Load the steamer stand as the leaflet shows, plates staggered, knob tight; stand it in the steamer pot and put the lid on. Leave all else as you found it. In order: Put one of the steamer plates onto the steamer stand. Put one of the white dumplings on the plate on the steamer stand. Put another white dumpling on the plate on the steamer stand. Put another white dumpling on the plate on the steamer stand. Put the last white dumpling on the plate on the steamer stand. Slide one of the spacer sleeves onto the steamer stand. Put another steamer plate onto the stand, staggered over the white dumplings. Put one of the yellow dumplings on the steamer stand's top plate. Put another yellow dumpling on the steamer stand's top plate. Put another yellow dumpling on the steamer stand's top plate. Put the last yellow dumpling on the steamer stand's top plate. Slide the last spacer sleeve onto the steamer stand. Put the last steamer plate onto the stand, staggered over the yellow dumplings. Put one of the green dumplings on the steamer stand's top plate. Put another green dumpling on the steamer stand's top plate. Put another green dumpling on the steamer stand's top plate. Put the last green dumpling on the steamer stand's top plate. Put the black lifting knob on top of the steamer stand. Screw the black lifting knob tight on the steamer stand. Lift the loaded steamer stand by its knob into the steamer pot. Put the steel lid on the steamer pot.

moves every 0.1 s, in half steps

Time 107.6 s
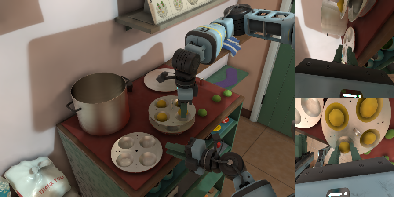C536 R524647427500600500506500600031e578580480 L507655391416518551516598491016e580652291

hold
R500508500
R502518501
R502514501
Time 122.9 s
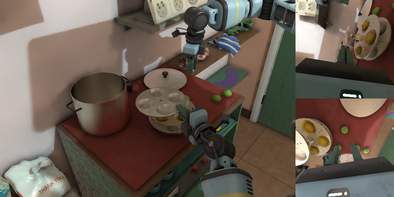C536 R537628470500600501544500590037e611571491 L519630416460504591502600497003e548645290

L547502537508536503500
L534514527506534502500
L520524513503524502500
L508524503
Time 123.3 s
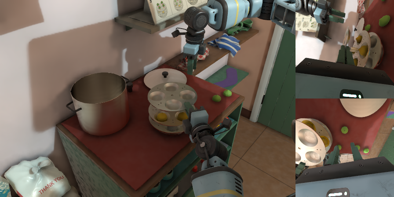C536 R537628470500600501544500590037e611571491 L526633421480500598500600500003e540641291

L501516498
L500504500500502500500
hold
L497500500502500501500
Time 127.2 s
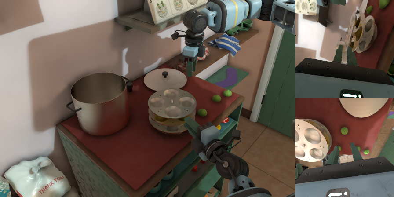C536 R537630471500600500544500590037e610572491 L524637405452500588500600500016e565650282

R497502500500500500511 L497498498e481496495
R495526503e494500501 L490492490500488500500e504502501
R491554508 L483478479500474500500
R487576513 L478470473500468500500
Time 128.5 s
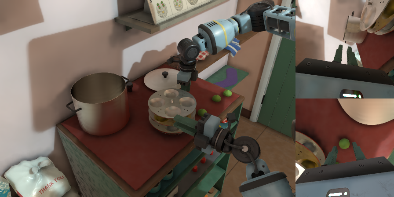C536 R533660474500600501544499590048e604581489 L513624392419501558500600500016e581652291

R500514500500500500497
R500528497
R500536497498500499497e490506497
R498532499
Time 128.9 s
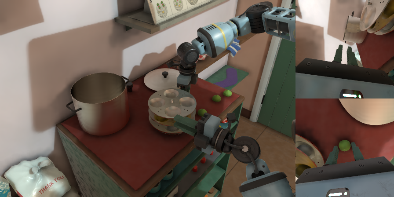C536 R533664474500600500544499590041e602582488 L513625392419501558500600500016e581652291

R500520500500500500497
hold
R500500500499500502497
hold
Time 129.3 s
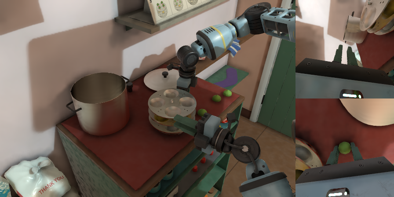C536 R532667474500600500544500590037e602583488 L513625392419501558500600500016e581652291

hold
hold
R502500501500500500497
R502500501500500500496
R500500500
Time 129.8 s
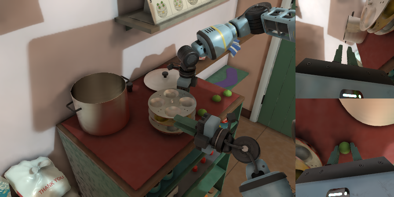C536 R533667474500600499544501590034e602583488 L513625392419501558500600500016e581652291

hold
hold
R500488500
R500472500500500500497
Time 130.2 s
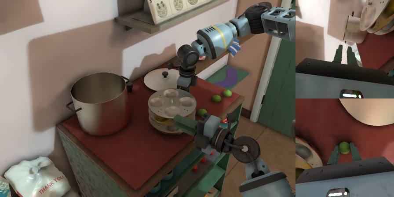C536 R533667474500600499544500590033e602583488 L513625392419501558500600500016e581652291

R497446498502500501496
R492426494500500500508
R484412485
R476408476501500498500
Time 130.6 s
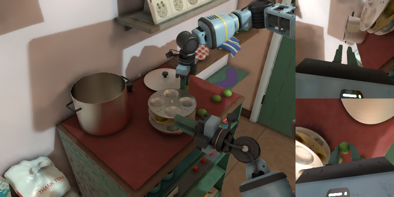C536 R530649471500600500544501590031e604578489 L513624392419500558500600500016e581652291

R466414460e465472495
R457428448
R450446437
R448466430
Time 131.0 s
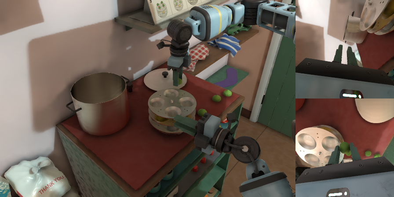C536 R521635459500600500544500590031e594574487 L513625392419501558500600500016e581652292

R457490438
R469510455
R485522478
R496524492
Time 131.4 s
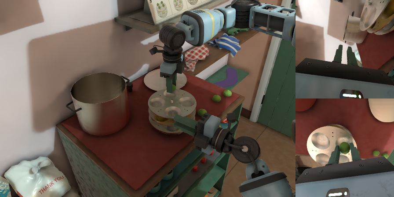C536 R515637451500600500544499590031e584575483 L513625392419501558500600500016e581652292

R500516497
R500506500
hold
hold
R500510500
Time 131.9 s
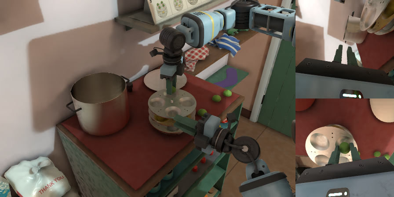C536 R515638451500600500544500590031e584576483 L513624392419501558500600500016e581652292

R500518500e498500499
hold
R498502499500500500511
hold
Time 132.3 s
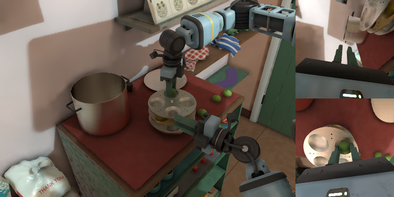C536 R515641451500600500544500590031e584576483 L513625392419501558500600500016e581652291

hold
hold
hold
hold
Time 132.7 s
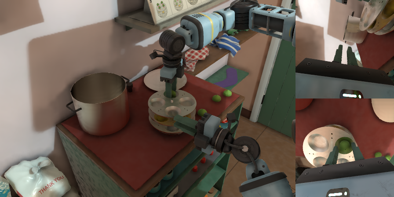C536 R515641451500600500544500590042e584576483 L513625392419501558500600500016e581652291

R500498500
R500486500
R502474501
R514466501500492503500
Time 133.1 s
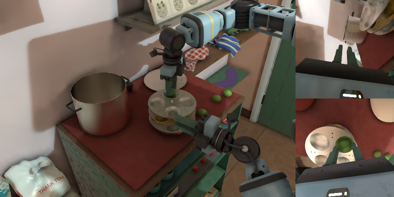C536 R515638451500600500544500590042e584575483 L513625392419501558500600500016e581652291

R533466501501484506505
R561478497501480508500
R587496497503478510500
R599514497503478510500
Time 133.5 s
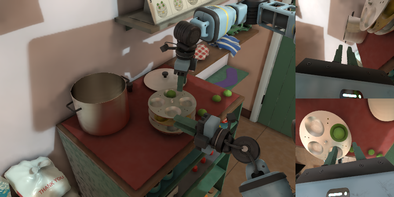C536 R527633451494600501531500595047e597573488 L513625392419501558500600500016e581652291

R599530494501478508500
R586552492501478508500
R569572491502478507500
R543582491501480506500e534514502
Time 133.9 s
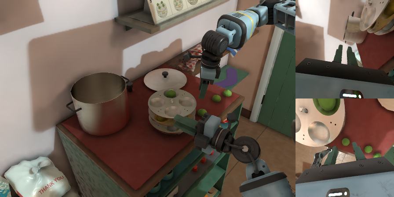C536 R546644449487599502515500599047e615576491 L513625392419500558500600500016e581652291

R521582493501484506500e511516499
R504562498502490504500e498516499
R498540499500494503500e496512499
R498520499e496506499
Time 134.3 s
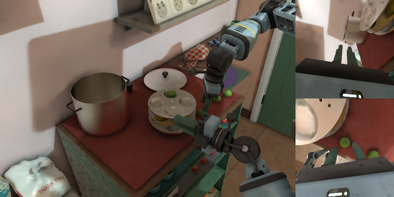C536 R548658449484599501506500600047e616579491 L513625392419501558501600500016e581652291

hold
hold
hold
R499508502
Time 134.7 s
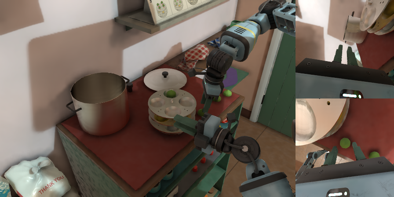C536 R548659448484599501506500600047e616579491 L513625392419501558500600500016e581652291

R499516502500500500497
R497526500500500500496
R494534501
R494530501500500500497
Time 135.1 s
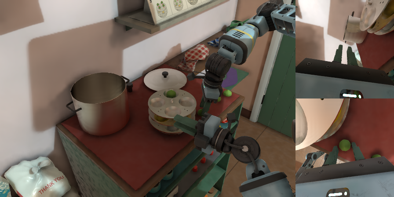C536 R547664449484599501506500600043e614581490 L513625392419501558500600500016e581652291

R497520500
R499508502500500500497
hold
R500500500500500500497
hold
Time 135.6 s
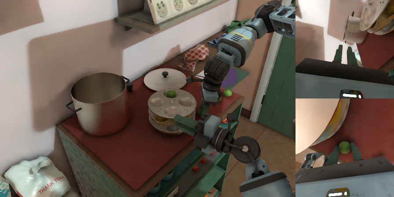C536 R547667449484599501506500600036e613582490 L513625392419501558500600500016e581652291

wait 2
R500500500500500500497
R500500500500500500496
R500500500500500500508
hold
R500502500500500500508
hold
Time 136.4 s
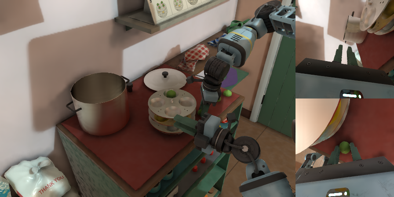C536 R547667449484599501506500600032e613582490 L513624392419501558500600500016e581652291

hold
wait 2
R500488500
R500472500
R500444497
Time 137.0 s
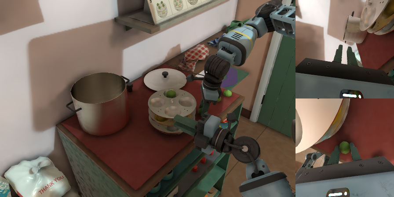C536 R547664449484599501506500600032e614581490 L513625392419501558500600500016e581652291

R498420493
R492408484
R483406473
R466414460e448476497
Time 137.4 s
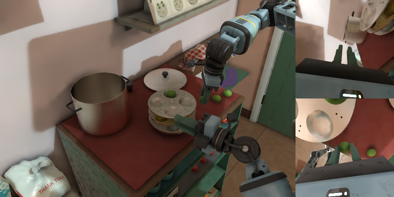C536 R545645445484599501506500600032e614576491 L513624392419500558500600500016e581652291

R449428452
R433448446501500498500
R420468444
R412484443
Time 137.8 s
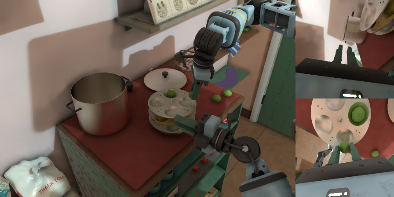C536 R531633434485599501506500600032e594574487 L513625392419501558500600500016e581652292

R413496446
R426510454e420504462
R443522465
R468526482
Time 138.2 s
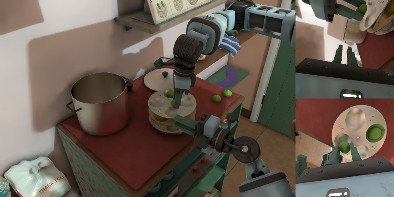C536 R515634424485599501506500600032e576575479 L513625392419501558501600500016e581652292

R489526494
R498516499
hold
hold
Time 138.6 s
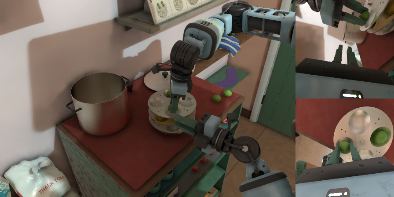C536 R514638423484599501506500600032e575577478 L513624392419501558500600500016e581652292

R500510500
R500518500
R500514500
R500504500500500500511
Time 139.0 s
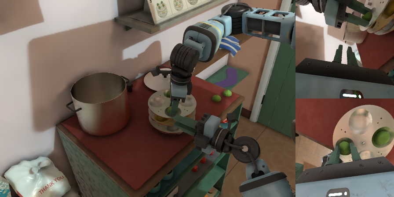C536 R514640423484599501506500600032e575578478 L513625392419501558500600500016e581652291

hold
hold
hold
R500498500
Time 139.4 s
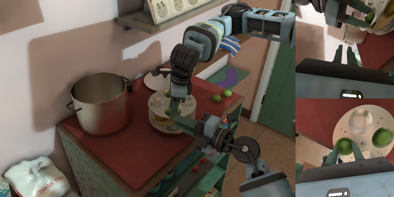C536 R514640423484599501506500600043e575578478 L513625392419501558500600500016e581652291

R502488501
R504478501
R512472507
R525474517500500497505
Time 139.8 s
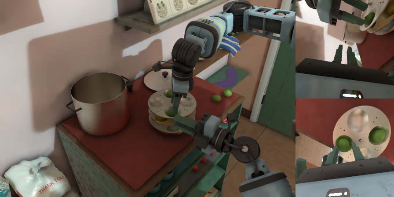C536 R516636424485599501506500600043e576577479 L513625392419501558500600500016e581652291

R545482536499500494500
R560492553501500493500
R570502563501500493500e581488536
R574510567499500494500e592490535
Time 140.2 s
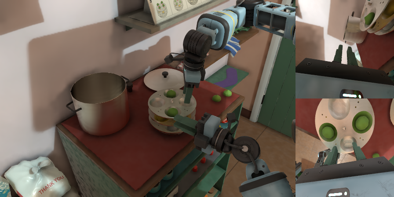C536 R529634436489599501506500600048e589574485 L513624392419500558500600500016e581652291

R573516569499500494500e594496529
R573524569499500494500e595500522
R570524566499500494500
R570528566
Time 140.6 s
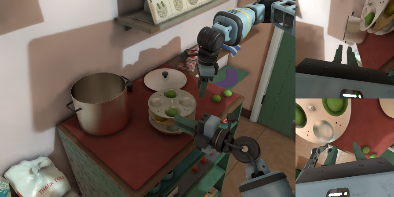C536 R545639450493600500506500600048e611574491 L513625392419501558500600500016e580652292

R570534566501500496500
R567538566501500496500
R566542565499500494500
R563546563499502494500
